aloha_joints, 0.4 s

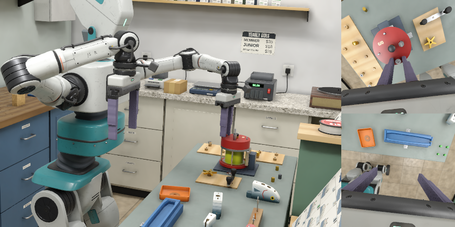R joints -23 109 54 118 121 -106 45, 320 -340 271, 0 0 -100, 0 -100 0, 128. L joints 106 44 -101 90 -78 90 -151, 505 246 141, 0 0 -100, -27 -96 0, 26. Torso joints 370. Base. Camera 877 -1585 654, -31 92 -23, 94 33 5
[1.850, 0.772, -1.767, 1.567, -1.369, 1.571, -2.636, 0.21, -0.402, 1.902, 0.947, 2.064, 2.103, -1.855, 0.788, 1.00, 0.370, 0.000, 0.000, 0.000]

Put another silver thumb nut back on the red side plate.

[1.890, 0.778, -1.745, 1.547, -1.343, 1.628, -2.617, 0.21, -0.401, 1.903, 0.947, 2.064, 2.104, -1.855, 0.788, 1.00, 0.370, 0.000, 0.000, 0.000]
